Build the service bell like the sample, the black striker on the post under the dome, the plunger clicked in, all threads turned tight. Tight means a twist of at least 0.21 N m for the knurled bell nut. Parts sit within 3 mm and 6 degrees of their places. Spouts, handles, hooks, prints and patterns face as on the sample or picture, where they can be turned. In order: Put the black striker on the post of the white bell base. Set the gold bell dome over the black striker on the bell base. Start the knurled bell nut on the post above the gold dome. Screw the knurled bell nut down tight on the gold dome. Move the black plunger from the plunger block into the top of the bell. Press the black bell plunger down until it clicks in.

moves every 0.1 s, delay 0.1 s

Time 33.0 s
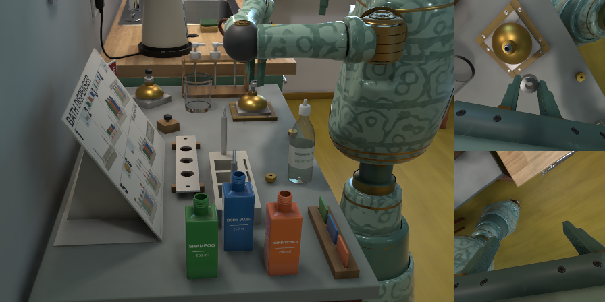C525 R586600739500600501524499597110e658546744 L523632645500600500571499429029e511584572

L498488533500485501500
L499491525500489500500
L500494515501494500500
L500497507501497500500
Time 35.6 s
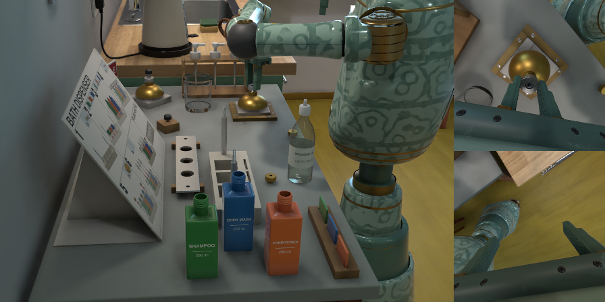C525 R586600739500600501524499597110e658546744 L522642659500600500547500412029e513586587

L500501499500552500500
L500501500500552500500
L500501500500553500500
L500501500500553500500
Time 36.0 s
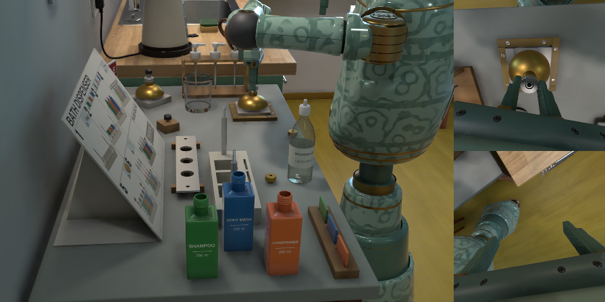C525 R586600739500600501524499597110e658546744 L522642659500600500473500404029e513580588

L501501499500553500500
L500501499500552500500
L500501499500552500500e501493502
L500501499500552500500
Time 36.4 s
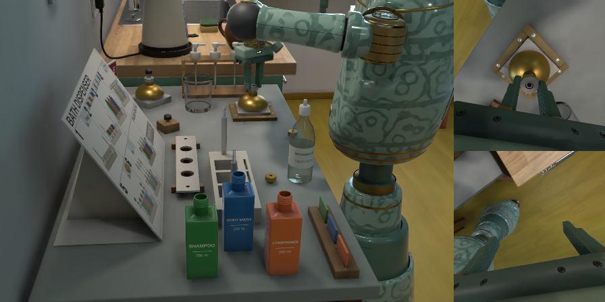C525 R586600739500600501524499597110e658546744 L522642659500600500413500451029e513575588

L500501499500553500500
L500501499500553500500
L500501499500552500500
L500501499500552500500
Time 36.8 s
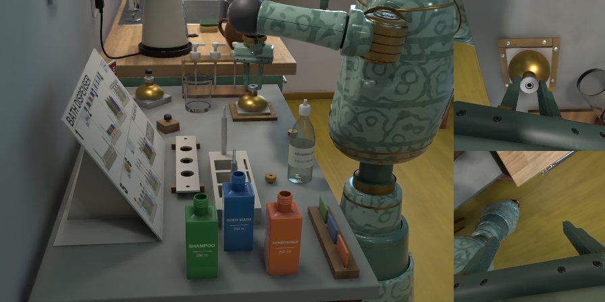C525 R586600739500600501524499597110e658546744 L522642659500600501404500526029e514572589

L500501499499552500500
L500501499499552500500e501497502
L500501499500552500500
L500501499500553499500
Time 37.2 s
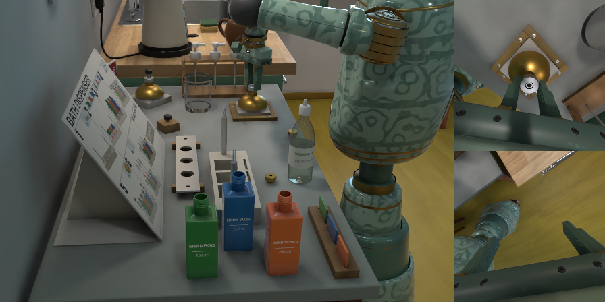C525 R586600739500600501524499597110e658546744 L522642659500600500449500586029e515569590

L500501499499553500500
L500501499499552500500
L500501499499552500500
L500501499499552500500
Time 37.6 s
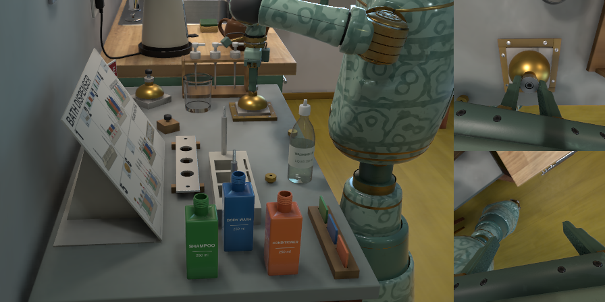C525 R586600739500600501524499597110e658546744 L522642659500600500524500597029e515566590

L500501499499549500500
L500501499499531500500
hold
L500501499500502500500
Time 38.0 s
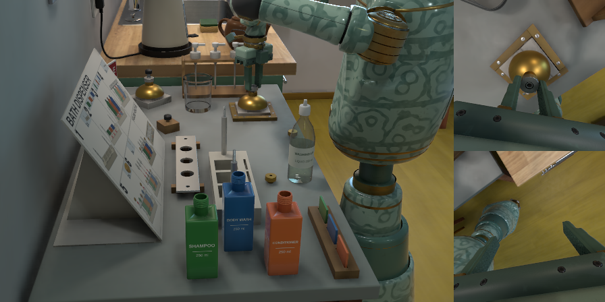C525 R586600739500600501524499597110e658546744 L522642659500600500578500563029e516564591

hold
hold
L500501499499477500513
L500501499499455500500
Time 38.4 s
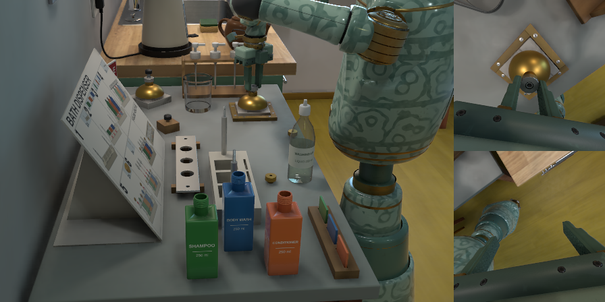C525 R586600739500600501524499597110e658546744 L522642659500600501579500561029e516564591

L500500500500446500500
L500499500500446501500
L501500500500446500500
L501500500500446500500e497511496
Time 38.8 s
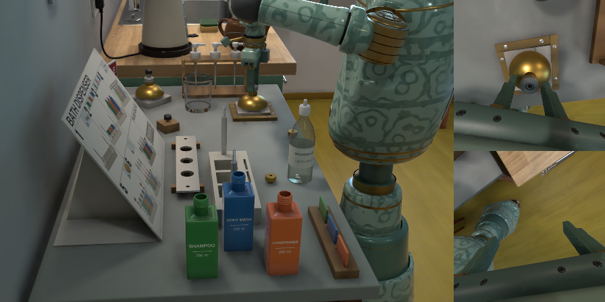C525 R586600739500600501524499597110e658546744 L522642659500600500520500598042e515566591

L500500500500446500500
L500499500500446501500
L500499500500446501500
L501499500500446500500
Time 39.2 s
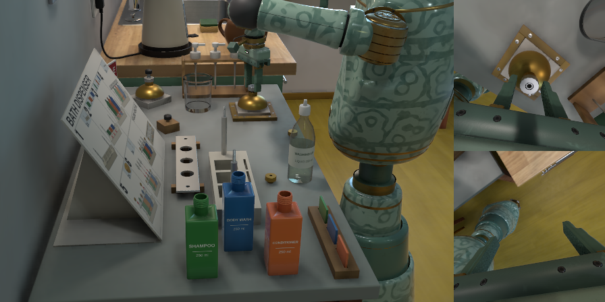C525 R586600739500600501524499597110e658546744 L522642659500600500443500582042e514570590

L501500500500446500500
L500500500500446500500
L500500500500446500500
L500500500500446501500
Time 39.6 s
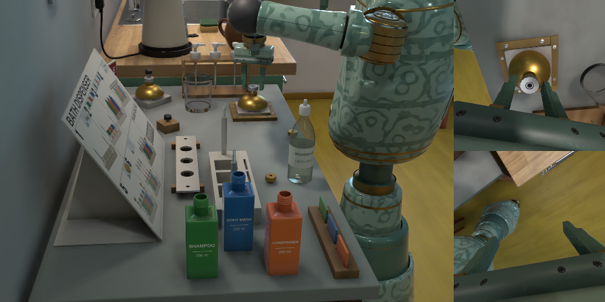C525 R586600739500600501524499597110e658546744 L522642659501600500401501516042e514573589

L500500500500446501500
L501500500500446500500
L501500499500446500500
L500499500500445500500
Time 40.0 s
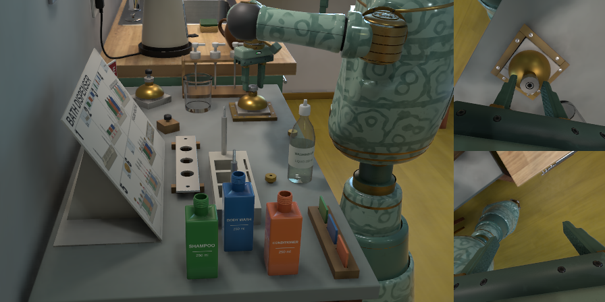C525 R586600739500600501524499597110e658546744 L522642659500600500420500440042e513577588

L500500500500446500500e499514498
L500499500500446500500
L501500500500446500500
L501500500500446500500
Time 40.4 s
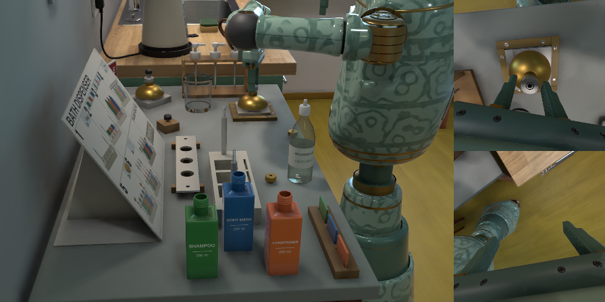C525 R586600739500600501524499597110e658546744 L522642659500600501487501401042e513582587

L501500500499446500500
L500499500499446500500
L500499500500446500500
L500500500500446500500
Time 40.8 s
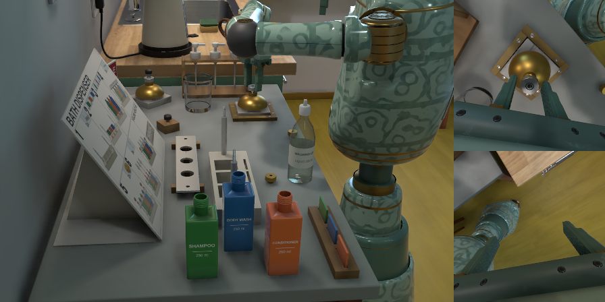C525 R586600739500600501524499597110e658546744 L522642659500600500563500422042e513587587

L500500499500446500500e503519502
L501500500500453500460
L501500500500491500460
L500500500500532501471
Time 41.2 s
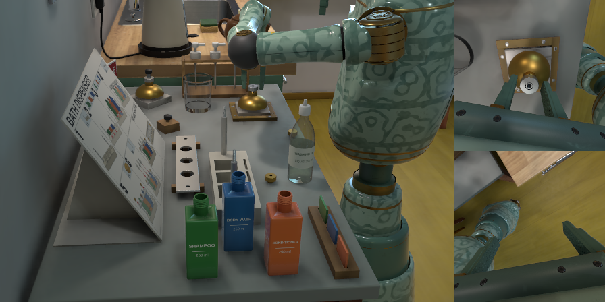C525 R586600739500600501524499597110e658546744 L522642659500600501599500487029e514594587

L500500499500553501500
L500500499500556500500
L500500499500556500500
L500500500500556500500
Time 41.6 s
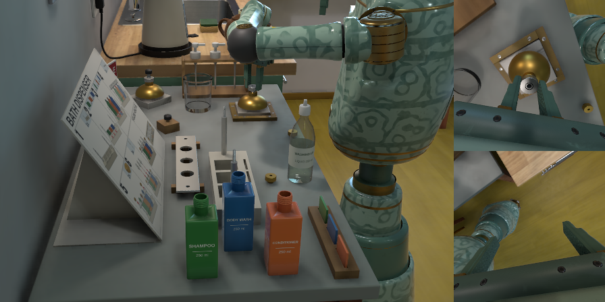C525 R586600739500600501524499597110e658546744 L522642659500600501573500432029e513588587

L500501500500556500500
L500501500500556501500
L499501499500557501500
L499501499500556500500
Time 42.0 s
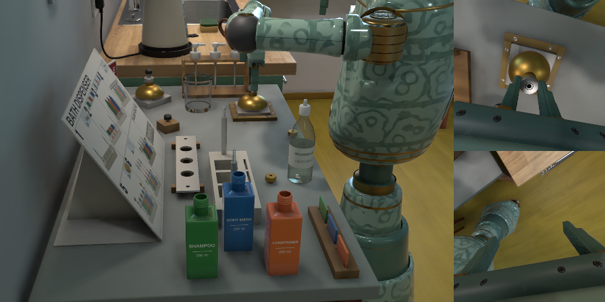C525 R586600739500600501524499597110e658546744 L522642659500600500499500400029e513582588

L500501500500556500500
L500501500500556500500
L500501500500557500500
L500501500500557500500e501493501
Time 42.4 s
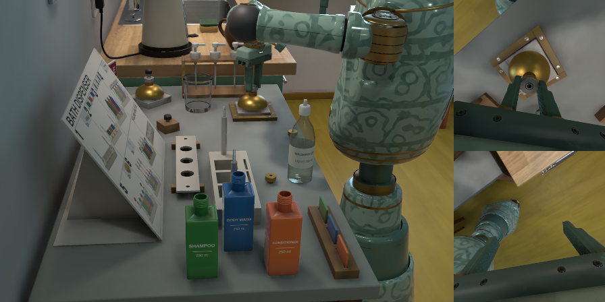C525 R586600739500600501524499597110e658546744 L522642659500600500425500433029e513576588

L500501500500556500500
L500501500500556500500
L500501500500556499500
L500501500500556499500
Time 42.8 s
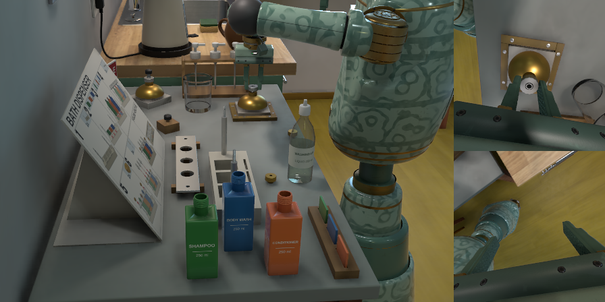C525 R586600739500600501524499597110e658546744 L522642659500600500401500511029e514572589

L501501500500557500500
L501501499500556500500
L501501499500556499500
L500501499500557499500
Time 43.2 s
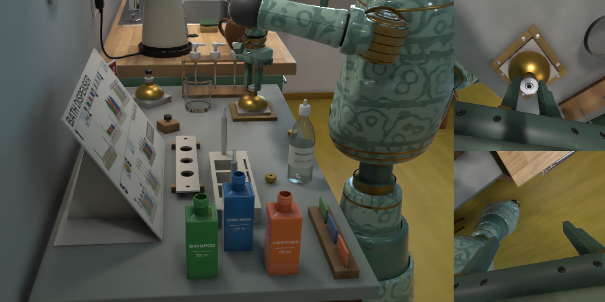C525 R586600739500600501524499597110e658546744 L522642659500600500441500581029e515568590

L500501499500556500500
L500501499500556500500e501496502
L500501499499556500500
L500501499499556500500
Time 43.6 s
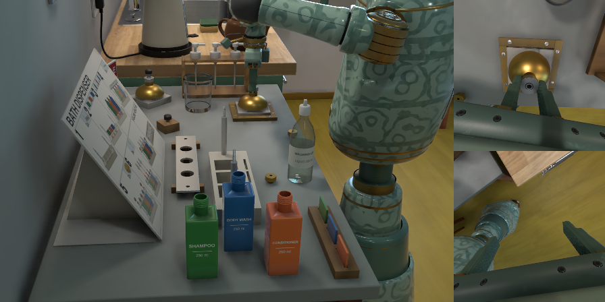C525 R586600739500600501524499597110e658546744 L522642659500600500520500598029e515566590

L500501499500557500500
L500501499500552500500
L500501499500533500500
L500501499500513500500
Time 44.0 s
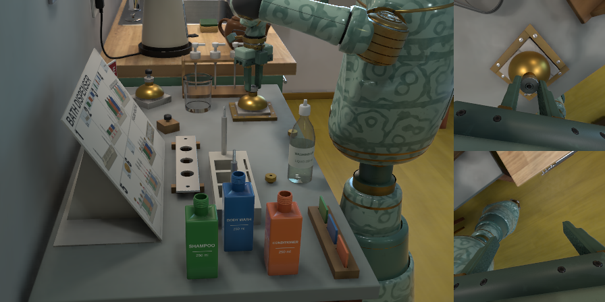C525 R586600739500600501524499597110e658546744 L522642659500600500585500553029e516564591

hold
hold
L500501499499476500513
L500501499499453500500
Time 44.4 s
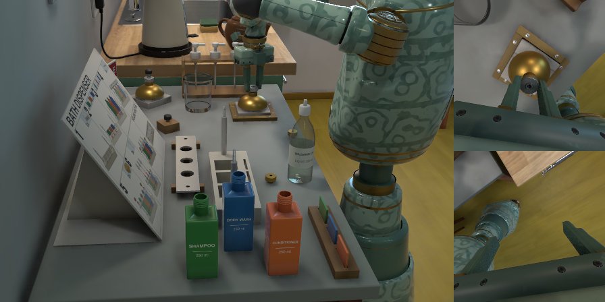C525 R586600739500600501524499597110e658546744 L522642659500600500590500543029e516563591

L500501499500443500500
L500499500500443501500e498508497
L501499500500443500500
L501500500500444500500
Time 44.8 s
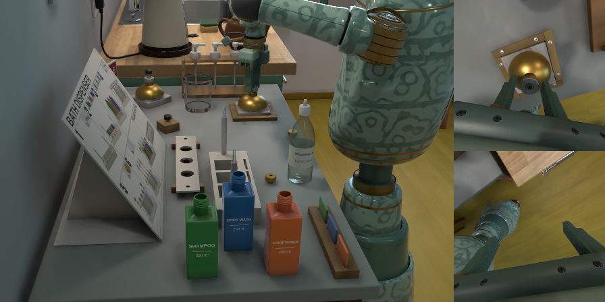C525 R586600739500600501524499597110e658546744 L522643659500600500537500593042e515566591

L500500500500444500500
L500499500500444501500
L500499500500443501500
L501500500500444500500
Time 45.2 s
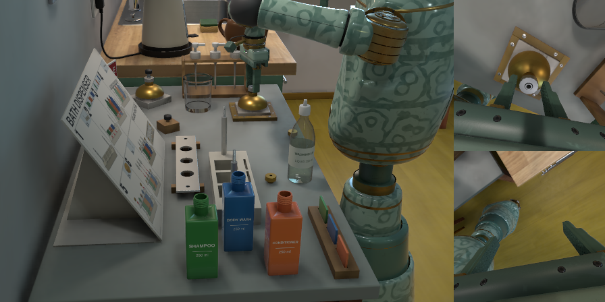C525 R586600739500600501524499597110e658546744 L522643659500600500456500590042e515568590

L501500500500444500500
L500500500500444501500
L500500500500444501500e498511497
L500500499500444500500
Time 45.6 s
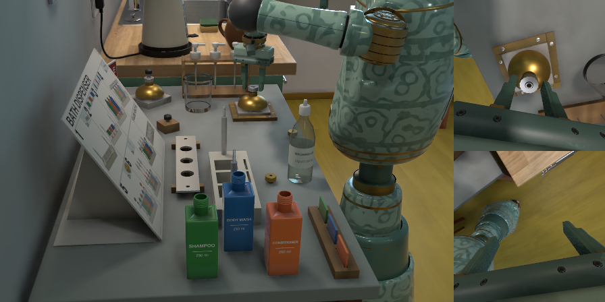C525 R586600739500600501524499597110e658546744 L522643659500600500404500529042e514571589

L500499500500444500500
L500499500500444500500
L501500500500444500500
L501500500500444501500
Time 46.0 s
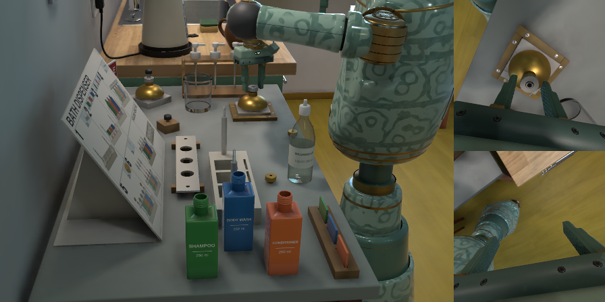C525 R586600739500600501524499597110e658546744 L522643659500600500414501448042e513576588

L500500500500443501500
L500500500500444500500
L501500499500444500500
L501499500500444500500e500516499
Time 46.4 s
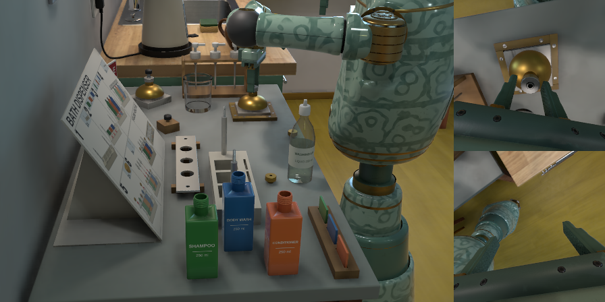C525 R586600739500600501524499597110e658546744 L522643659500600501481501402042e513580588

L500499500500445500500
L500500500500444500500
L500500500500444500500
L501500500500444500500
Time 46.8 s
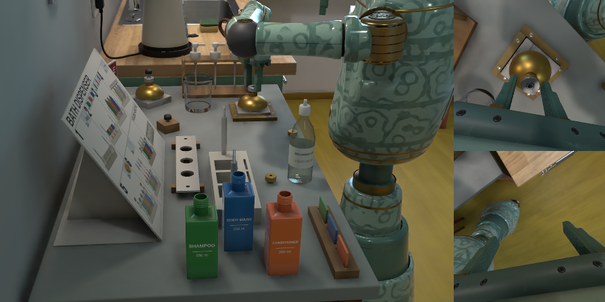C525 R586600739500600501524499597110e658546744 L522643659500600501560501420042e513587587

L501500500499444500500
L501500500499451500460
L500500500500490500460
L500500499500532500471
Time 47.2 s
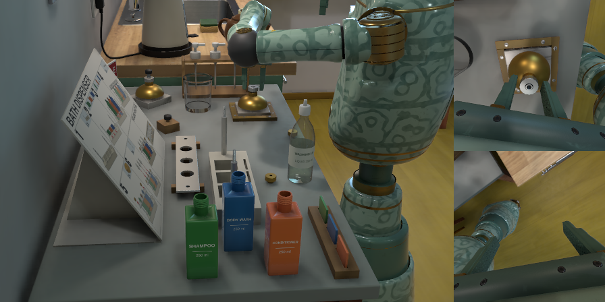C525 R586600739500600501524499597110e658546744 L522643659500600500599500486030e514592588

L500500499500553500500
L500500499500556500500
L500500499500557500500
L500500499500556500500
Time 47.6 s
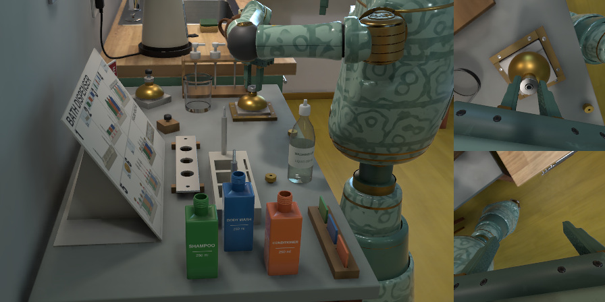C525 R586600739500600501524499597110e658546744 L522643659500600500573500431029e513587587

L499500500500556500500
L499500500500556500500e500490501
L499500500500556500500
L499500500500557500500
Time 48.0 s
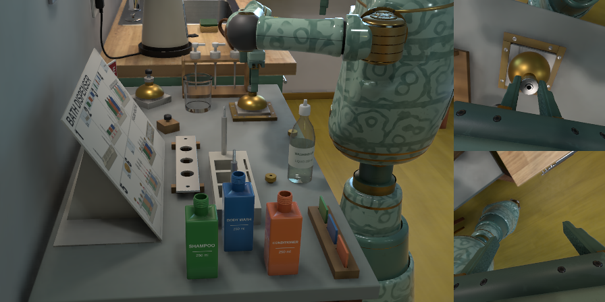C525 R586600739500600501524499597110e658546744 L522643659500600500498500400029e513582587

L499500500500557500500
L499500501500556500500
L499500501500556500500
L500500500500556500500
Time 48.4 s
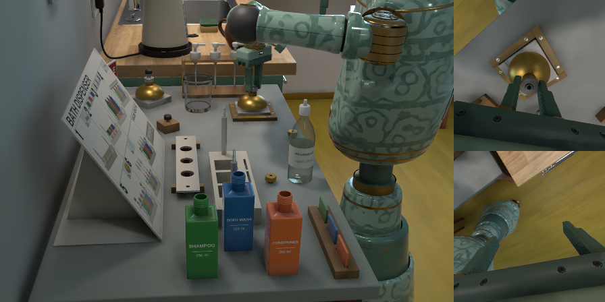C525 R586600739500600501524499597110e658546744 L522643659500600500425500434029e513577588

L500500500501557500500
L500500500500556500500
L501500500500556500500
L501500500500556499500
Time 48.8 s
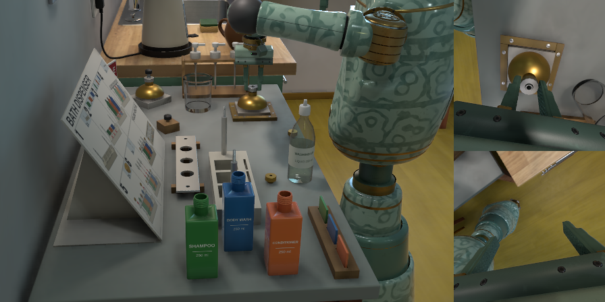C525 R586600739500600501524499597110e658546744 L522643659500600500401500511029e514572589

L501500500500557499500
L501500500500556500500
L500500500500556499500
L500500499500556499500e501497502
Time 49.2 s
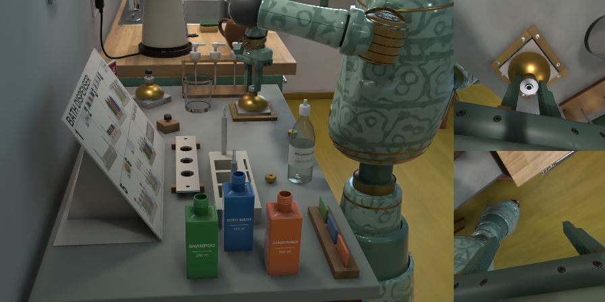C525 R586600739500600501524499597110e658546744 L522643659500600500442500581029e515568590

L501500499500556500500
L501500499500556500500
L501500499499556500500
L501500499500556500500
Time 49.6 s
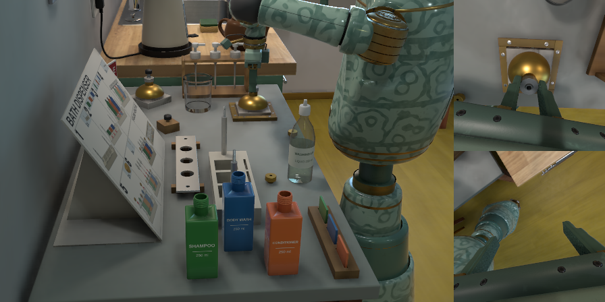C525 R586600739500600501524499597110e658546744 L522643659500600500520500598029e515566591

L500500499500556500500
L500500499499553500500
L500500499499534500500
hold
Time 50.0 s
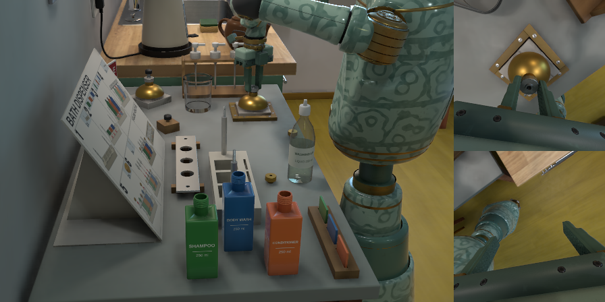C525 R586600739500600501524499597110e658546744 L522643659500600500585500552029e516564591

hold
L499500498500500500500
hold
hold
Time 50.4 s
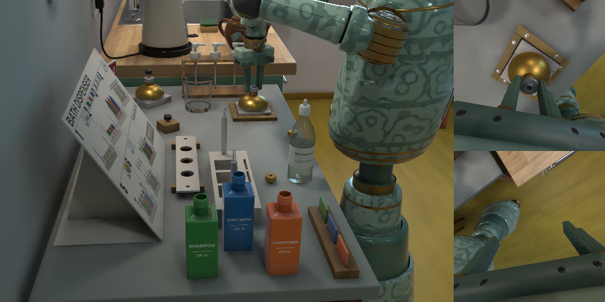C525 R586600739500600501524499597110e658546744 L522643659500600501591500542029e516563592

L499500498499476500513
L499500498499453500500
L500500498500443500500
L500500500500443500500e497510496
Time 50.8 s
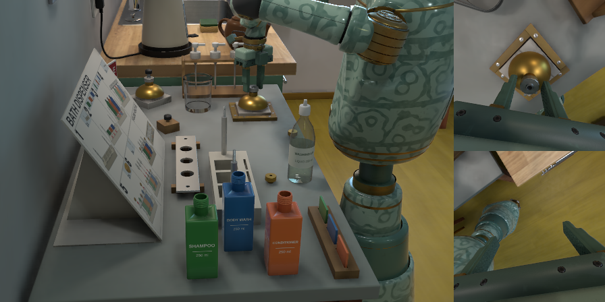C525 R586600739500600501524499597110e658546744 L522643659500600500572500569042e516564591

L501500501500444500500
L500500500500444500500
L500499500500444500500
L500499499500443500500
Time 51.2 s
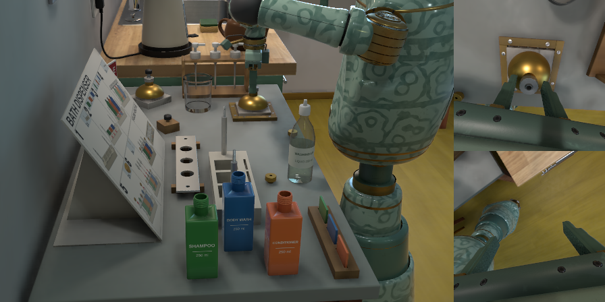C525 R586600739500600501524499597110e658546744 L522643659500600500498500600042e515568590

L501500500500443501500
L501500500500444501500
L501500500500444500500
L500499500500444500500
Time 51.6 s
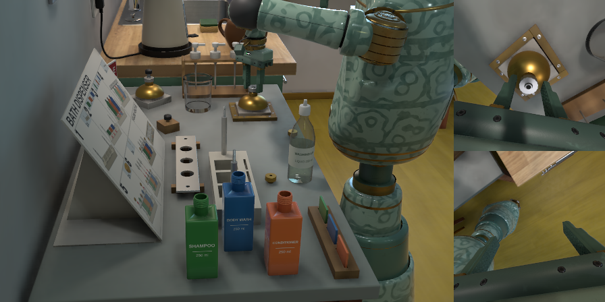C525 R586600739500600501524499597110e658546744 L522643659500600500424500565042e514570590

L500499500500444500500
L500500500500444500500
L500500500500444500500
L500500500500443500500
